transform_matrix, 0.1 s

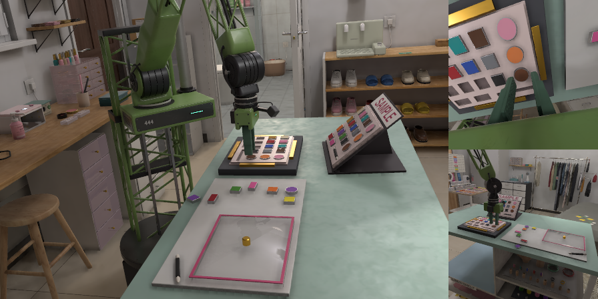R 768 66 47, 0 0 -100, 77 -64 0, 30. Base. Camera 1817 -479 495, -86 38 -34, 43 90 -10
matrix: 0.639 0.769 -0.001 0.768 0.769 -0.639 -0.001 0.066 -0.001 -0.001 -1.000 0.047; gripper: 0.030
base: 0.000 0.000 0.000

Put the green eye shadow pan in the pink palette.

matrix: 0.652 0.758 -0.002 0.807 0.758 -0.652 -0.001 0.031 -0.002 -0.001 -1.000 0.047
base: 0.000 0.000 0.001
